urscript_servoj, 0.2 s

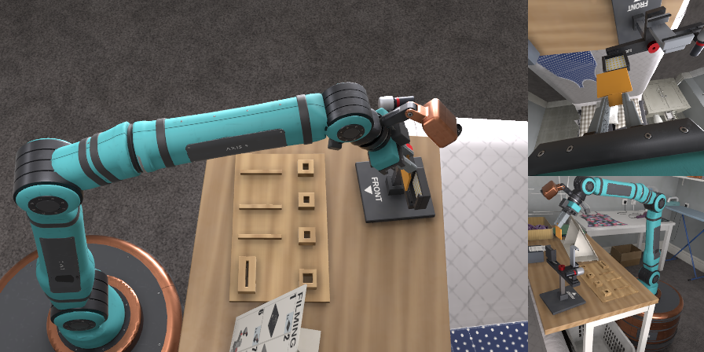R joints -1 4 80 -1 58 2, 833 7 350, 61 -1 -79, 2 100 0, 23. Camera 502 -669 1482, 4 51 -86, 99 -11 -2
servoj([-0.0150, 0.0773, 1.3917, -0.0242, 1.0094, 0.0415])
rq_move(202)

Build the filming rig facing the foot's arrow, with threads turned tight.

servoj([-0.0244, 0.1301, 1.3599, -0.0304, 0.9806, 0.0530])
rq_move(255)
